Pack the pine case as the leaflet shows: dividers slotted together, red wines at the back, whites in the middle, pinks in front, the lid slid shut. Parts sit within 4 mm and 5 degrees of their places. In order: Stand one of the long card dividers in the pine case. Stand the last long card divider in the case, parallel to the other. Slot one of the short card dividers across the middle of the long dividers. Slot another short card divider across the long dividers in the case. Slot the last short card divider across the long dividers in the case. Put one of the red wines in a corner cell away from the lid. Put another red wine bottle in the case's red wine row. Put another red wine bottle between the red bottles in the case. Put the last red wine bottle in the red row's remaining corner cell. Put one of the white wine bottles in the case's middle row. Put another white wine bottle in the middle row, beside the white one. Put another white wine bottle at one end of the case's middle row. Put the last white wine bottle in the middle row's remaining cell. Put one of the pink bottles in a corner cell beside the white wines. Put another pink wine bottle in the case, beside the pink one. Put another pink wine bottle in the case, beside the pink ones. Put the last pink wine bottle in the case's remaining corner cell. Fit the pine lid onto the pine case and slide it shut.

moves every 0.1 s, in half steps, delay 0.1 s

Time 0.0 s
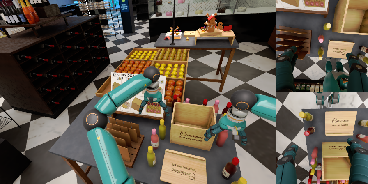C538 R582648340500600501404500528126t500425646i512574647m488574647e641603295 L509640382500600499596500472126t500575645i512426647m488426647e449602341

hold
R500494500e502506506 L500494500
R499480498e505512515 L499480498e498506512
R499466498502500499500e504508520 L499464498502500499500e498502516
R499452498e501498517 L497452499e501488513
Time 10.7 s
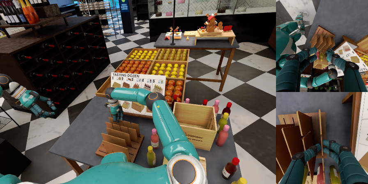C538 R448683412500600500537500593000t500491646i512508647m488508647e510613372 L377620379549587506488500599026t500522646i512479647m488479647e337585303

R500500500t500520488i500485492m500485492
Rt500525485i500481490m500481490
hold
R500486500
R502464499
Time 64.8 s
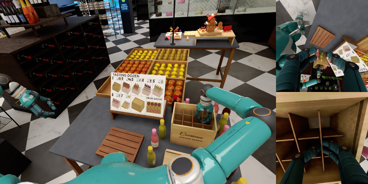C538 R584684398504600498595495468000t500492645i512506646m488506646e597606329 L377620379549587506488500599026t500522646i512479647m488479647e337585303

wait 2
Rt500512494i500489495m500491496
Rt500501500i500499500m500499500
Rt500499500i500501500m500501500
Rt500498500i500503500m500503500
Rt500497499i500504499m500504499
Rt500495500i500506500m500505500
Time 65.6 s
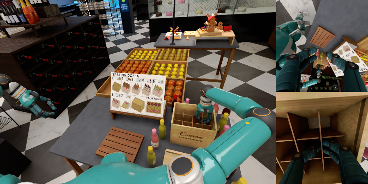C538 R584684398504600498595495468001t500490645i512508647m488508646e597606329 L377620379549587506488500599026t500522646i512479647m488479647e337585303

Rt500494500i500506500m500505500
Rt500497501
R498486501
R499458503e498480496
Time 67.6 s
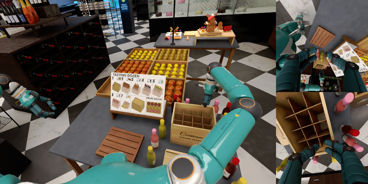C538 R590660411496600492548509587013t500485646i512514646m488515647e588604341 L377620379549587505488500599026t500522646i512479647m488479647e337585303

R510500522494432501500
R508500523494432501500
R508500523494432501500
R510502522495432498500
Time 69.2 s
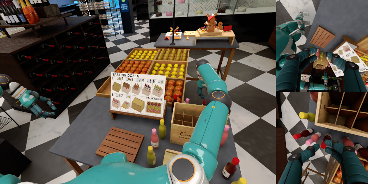C538 R599661431528596502404528493013t500485646i512514646m488515647e575607356 L377620379549587505488500599026t500522646i512479647m488479647e337585303

R511530519502434495500
R510536518502434495500
R509534516503444497500
R507528512504456498500
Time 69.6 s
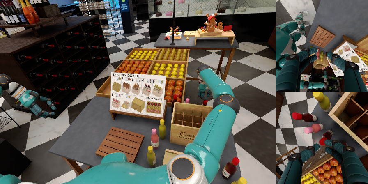C538 R601667435528595515417532454013t500485646i512514646m488515647e580609352 L377620379550587506488500599026t500522646i512479647m488479647e337585303

R506518508502472499500
R502508504502488499500
hold
R502500499500500500500
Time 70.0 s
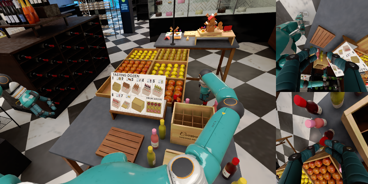C538 R602671437525594523431534437013t500485646i512515646m488515647e582611349 L377620379549587506488500599026t500522646i512479647m488479647e337585303

hold
R500500500
Rt500491500i500508501m500508500
Rt500489500i500511501m500511500
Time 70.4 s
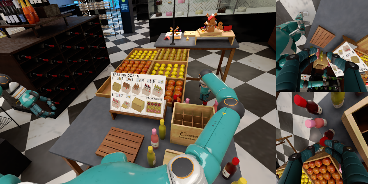C538 R602671437525594523430534437015t500483646i512516646m488516647e582611349 L377620379549587506488500599026t500522646i512479647m488479647e337585303

Ri500510500
hold
Rm500502500
hold
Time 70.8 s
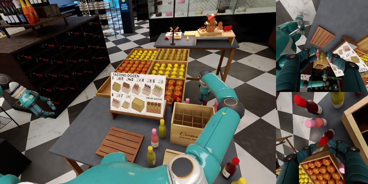C538 R602671437525594523430534437034t500474646i512525646m488526647e582611349 L377620379549587506488500599026t500522646i512479647m488479647e337585303

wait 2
R507518506
R514538512
R511548510
R504544505e491516508
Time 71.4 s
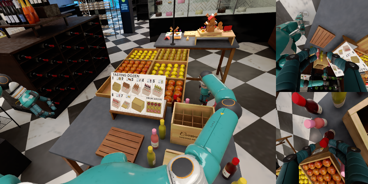C538 R604677439525594523430534437035t500474646i512526646m488526647e580616352 L377620379549587506488500599026t500522646i512479647m488479647e337585303

R500526500e498506505
R500506500
hold
hold
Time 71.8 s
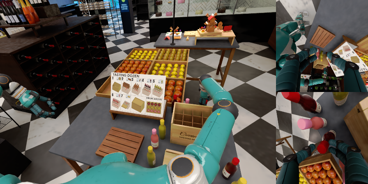C538 R604682439525594523430534437035t500474646i512526646m488526647e580617352 L377620379549587505488500599026t500522646i512479647m488479647e337585303

hold
hold
Rt500505500i500495500m500494500
hold
Rt500505500m500494500
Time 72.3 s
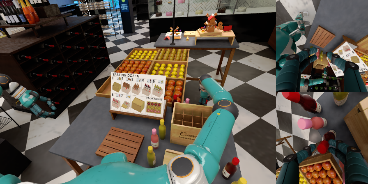C538 R604681439525594523430534437031t500476646i512524646m488523647e580616352 L377620379549587506488500599026t500522646i512479647m488479647e337585303

Rt500505500i500495500m500494500
Rt500505500i500495500m500499499
Rt500501500m500500499
Rt500502499i500499500m500497499
Rt500512495i500492497m500488496
Rt500520492i500486495m500482495
Rt500521491i500485494m500482494
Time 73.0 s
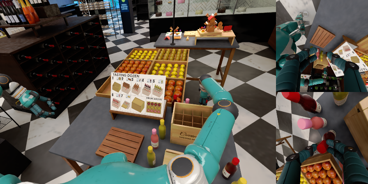C538 R604681439525594523430534437021t500481645i512518646m488520647e580616352 L377620379549587505488500599026t500522646i512479647m488479647e337585303

R500492500
R500480500t500520491i500485494m500482493
R501462502t500521490i500483493m500480492
R500446500t500522489i500481492m500478491
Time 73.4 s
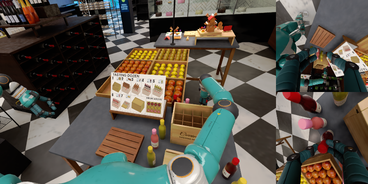C538 R604679439525594523430534437018t500483645i512518646m488520647e580615352 L378620379549587505488500599026t500522646i512479647m488479647e337585303

R497450499t500524488i500479491m500476490
hold
R500496500
hold
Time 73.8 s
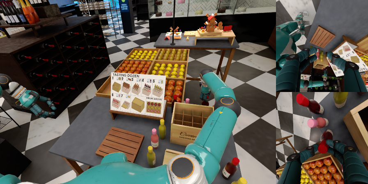C538 R604671439525594523430534437018t500484644i512518646m488520647e580612352 L377620379549587506488500599026t500522646i512479647m488479647e337585303

hold
R497470497
R498442494500502500500
R497414493
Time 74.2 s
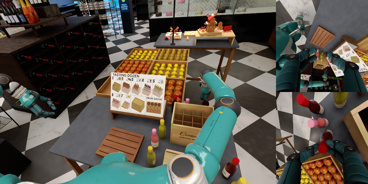C538 R604670439525594523430534437018t500484644i512518646m488520647e580611351 L378620379549587505488500599026t500522646i512479647m488479647e337585303

R496402491498502501500
R496392491498502501500
R495390489498504501500e484450503
R491392480499506503500e488448497
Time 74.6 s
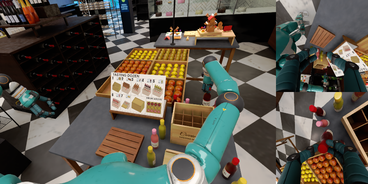C538 R603649437525594522429533438018t500484644i512518646m488520647e580603351 L377620379549587506488500599026t500522646i512479647m488479647e337585303

R489396464497510503500e496452486
R484412442495514504500e515458469
R475438426494518507500e532468453
R475462422492520508500
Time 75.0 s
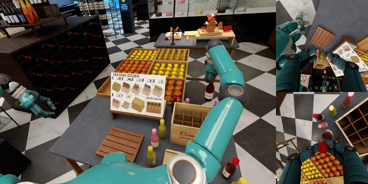C538 R600626427524596517423529444018t500484644i512518646m488520647e582591344 L377620379549587505488500599026t500522646i512479647m488479647e337585303

R477482427492518508500
R480494443496516506500
R485498456498512505500
R491500474498506505500
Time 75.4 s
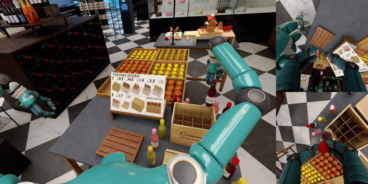C538 R596622412521597511415524453018t500484644i512518646m488520647e589590335 L377620379550587505488500599026t500522646i512479647m488479647e337585303

R494498485497504503500
R495498493t500523489i500478490m500476490
R498498496
R499502498
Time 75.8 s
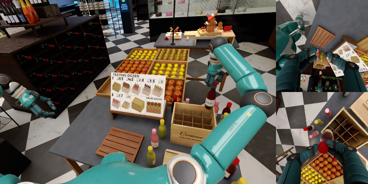C538 R595622409520598510413522455018t500484644i512518646m488520647e589590334 L377620379549587505488500599026t500522646i512479647m488479647e337585303

R499504498
R500506500
R500506500
R500506500
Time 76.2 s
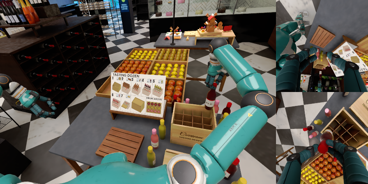C538 R595623409519598510413522455018t500484644i512518646m488520647e590590333 L377620379549587506488500599026t500522646i512479647m488479647e337585303

hold
R499500498
hold
hold
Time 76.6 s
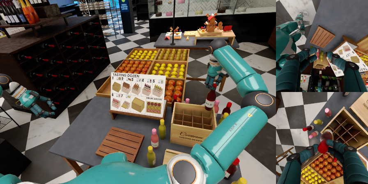C538 R595625409519598509413522455018t500484644i512518646m488520647e590591333 L377620379549587506488500599026t500522646i512479647m488479647e337585303

hold
R499526498504500498500
R501558497506500498500
R501584497t500522490
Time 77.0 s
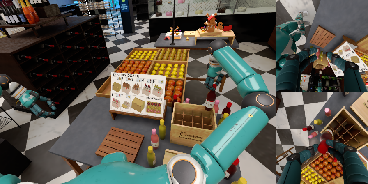C538 R595629409520597511414523455018t500484644i512518646m488520647e592592330 L377620379549587506488500599026t500522646i512479647m488479647e337585303

R500598500
R500604500
R499604498
R499602498e506516498
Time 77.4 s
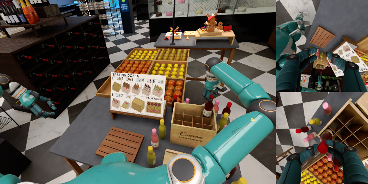C538 R595651409521597511414523456018t500484644i512518646m488519647e595598328 L377620379549587505488500599026t500522646i512479647m488479647e337585303

R499600498
R500584500
R500570500
R500550500
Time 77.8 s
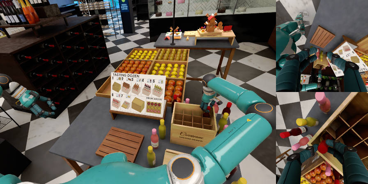C538 R595672409520597511413523456018t500484644i512517646m488519647e595602330 L377620379549587506488500599026t500522646i512479647m488479647e337585303

R499532498
R499514498
hold
hold
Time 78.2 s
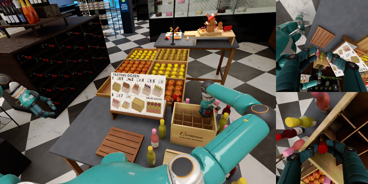C538 R595678409520597512413523456018t500484644i512517646m488519647e595604330 L377620379549587506488500599026t500522646i512479647m488479647e337585303

hold
hold
R498500501
R498504501
hold
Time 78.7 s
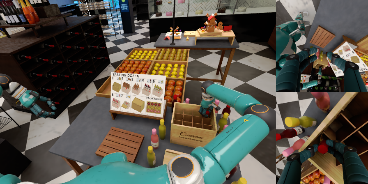C538 R595678409520597512413523456018t500484644i512517646m488519647e595604331 L377620379549587506488500599026t500522646i512479647m488479647e337585303

hold
hold
R500500500t500511496i500488496m500487496
Rt500499500i500499500m500499500
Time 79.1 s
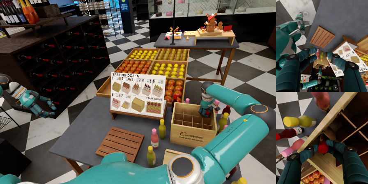C538 R594679409520597512413523456018t500484644i512517646m488519647e595604331 L377620379549587505488500599026t500522646i512479647m488479647e337585303

Rt500499500i500502500m500502500
Rt500498500i500502500m500502500
hold
hold
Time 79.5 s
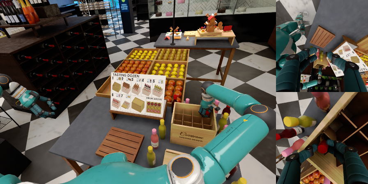C538 R595679409520597512413523456023t500481645i512520647m488521647e595604331 L377620379549587506488500599026t500522646i512479647m488479647e337585303

R499486498m500501500
R497460499
R492440501t500501499
R486432504503502501500t500500499
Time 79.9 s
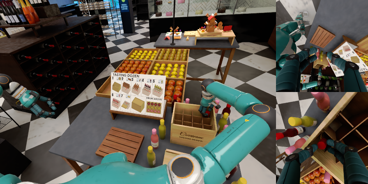C538 R594672409520597512413523456023t500480645i512520647m488522647e595602330 L377620379549587505488500599026t500522646i512479647m488479647e337585303

R474444525505504507500t500499500i500501500m500499500
R459470551509506511500t500498501
R445492574512508517500t500498501e471504549
R438502583515510520500
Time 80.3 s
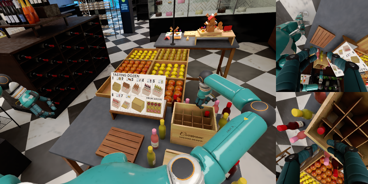C538 R585664419513598517410518461025t500479645i512521647m488521647e592601336 L377620379549587505488500599026t500522646i512479647m488479647e337585303

R435502587517510519500
R435504587519510518500
R438502588519512518500
R438504588519510518500
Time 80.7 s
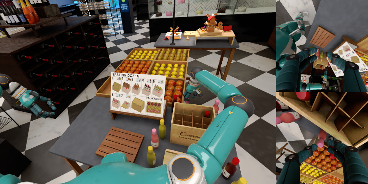C538 R572664436502596527406511469025t500479645i512521647m488521647e585604345 L377620379549587506488500599026t500522646i512479647m488479647e337585303

R437506586521510517500
R439508581520510515500
R450518565516508513500
R468532542512504508500e475520522
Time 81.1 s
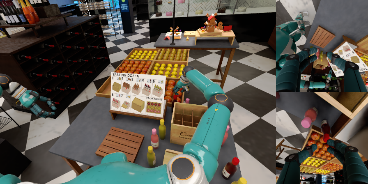C538 R558666454492591540403502477025t500479645i512521647m488521647e575610356 L377620379549587506488500599026t500522646i512479647m488479647e337585303

R487532521506502504500
R497514508
hold
R500500500502500499500
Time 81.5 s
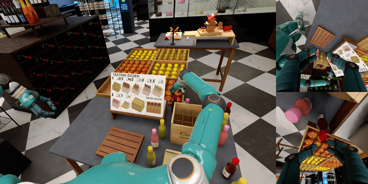C538 R555670459490589543402500478025t500479645i512521647m488521647e571614359 L377620379549587506488500599026t500522646i512479647m488479647e337585303

hold
hold
R500522500t500495500i500505500m500504499
R498544501
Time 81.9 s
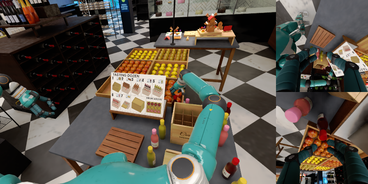C538 R555671459490589544402500479025t500478645i512521647m488521647e571614359 L377620379549587506488500599026t500522646i512479647m488479647e337585303

R498552501
R498546501m500502500
R497528499
hold
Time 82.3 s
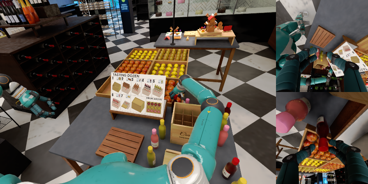C538 R555682459490589544402500478034t500474645i512525647m488525646e570619360 L377620379549587505488500599026t500522646i512479647m488479647e337585303

hold
R500500500
Rt500504500i500496500m500496500
Ri500495500
Rt500504500i500495500m500496500
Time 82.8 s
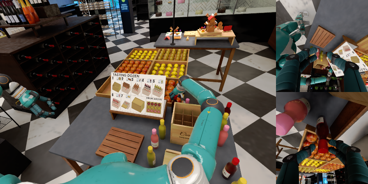C538 R555682459490589544402500478031t500475645i512524647m488524646e571619360 L377620379549587506488500599026t500522646i512479647m488479647e337585303

Rt500504500i500495500m500496500
Rt500504500i500495500m500496500
Rt500504500i500495500m500496500
Rt500504500i500499500m500495500
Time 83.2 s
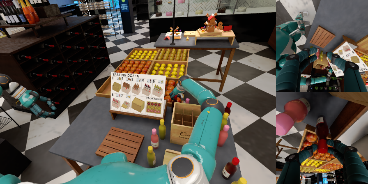C538 R554682459490589544402500478022t500480645i512519647m488519646e571619360 L377620379549587506488500599026t500522646i512479647m488479647e337585303

Rt500501500i500498499m500499500
Rt500510496i500491496m500493497
Rt500520491i500483493m500485494
R501498502t500527486i500478491m500480491
R501486502t500525487m500481492
R500470500m500481492
R498450501t500524488i500478491
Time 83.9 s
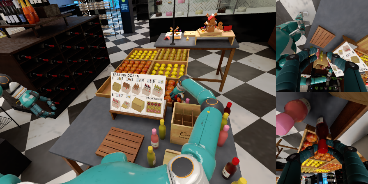C538 R555680459490589544402500478017t500483644i512518646m488517646e571618359 L377620379549587505488500599026t500522646i512479647m488479647e337585303

R497444499
R499462498
hold
hold
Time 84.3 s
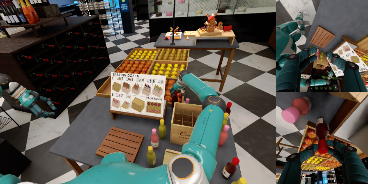C538 R554671459490589544402500478017t500483644i512518646m488517646e571615359 L377620379549587506488500599026t500522646i512479647m488479647e337585303

hold
R502472495
R503444488e510466489
R505414482e515452485
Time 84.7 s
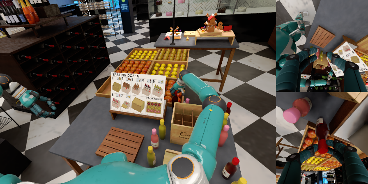C538 R555668458490589544402500479017t500483644i512518646m488517646e572612358 L377620379549587505488500599026t500522646i512479647m488479647e337585303

R506402478e516452482
R506396473498500501500e514452481
R509390470e513452479
R513394460e520454470
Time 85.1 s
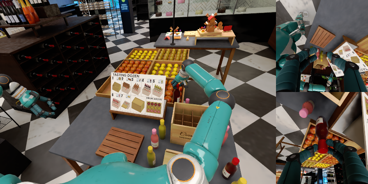C538 R556650454490589544402500479017t500483644i512518646m488517646e575604355 L377620379549587505488500599026t500522646i512479647m488479647e337585303

R516408445498500501500e528460464
R522418430e541462448
R526434419496500502500
R528454414
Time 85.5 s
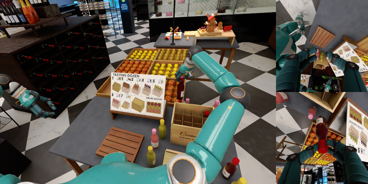C538 R560629442490589544402500479017t500483644i512518646m488517646e582595346 L377620379550587505488500599026t500522646i512479647m488479647e337585303

R528472414
R523488427498498501500
R517494443
R512498462
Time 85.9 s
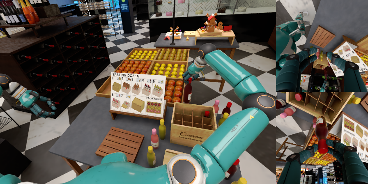C538 R566623423489590542402499478017t500483644i512518646m488517646e593592328 L378620379550587506488500599026t500522646i512479647m488479647e337585303

R506498478498500501500
R502498488
R502498495
R503502497
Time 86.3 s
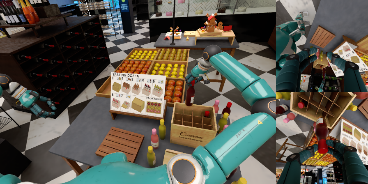C538 R568623418489590542402498478017t500483644i512518646m488517646e595592325 L377620379549587505488500599026t500522646i512479647m488479647e337585303

R502506499
R500506500
R498506501
R500504500
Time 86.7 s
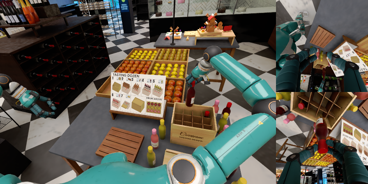C538 R568624418489590542402498478017t500483644i512518646m488517646e595592325 L377620379549587506488500599026t500522646i512479647m488479647e337585303

R499502498
R499500498
hold
hold
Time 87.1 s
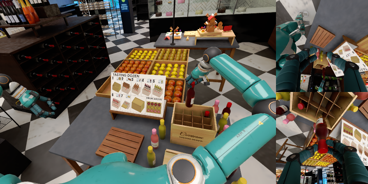C538 R568625418489590542402498478017t500483644i512518646m488517646e595592325 L377620379549587506488500599026t500522646i512479647m488479647e337585303

R499528498498500501500
R498560496
R501588497498500501500
R502600499
